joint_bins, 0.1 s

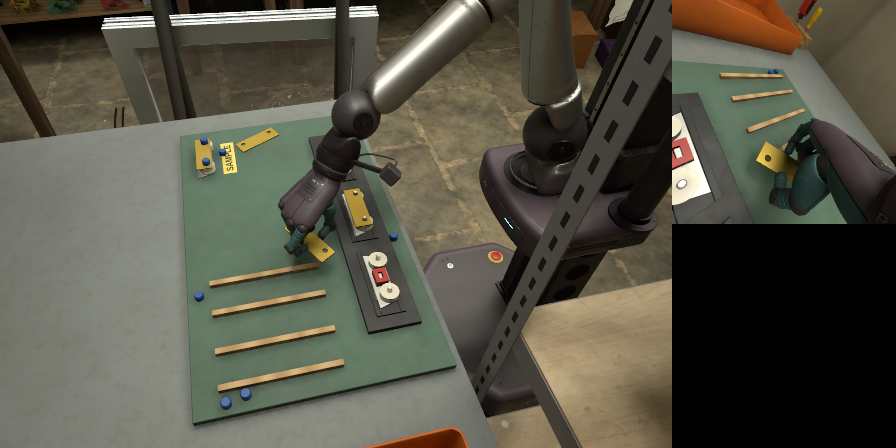R joints 15 22 27 102 11 24 -34, 566 120 56, 0 -1 -100, 85 53 0, 16, tips 17 25 107, 17 67 108, 6 45 63, -10 42 56, -22 41 51. Torso joints 508. Base. Camera 655 669 737, -15 -65 -75, -97 23 1

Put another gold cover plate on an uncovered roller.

99 121 106 136 109 124 168 2 128 128 128 128 128 128 128 128 128 128 128 128 128 128 128 128 128 128 128
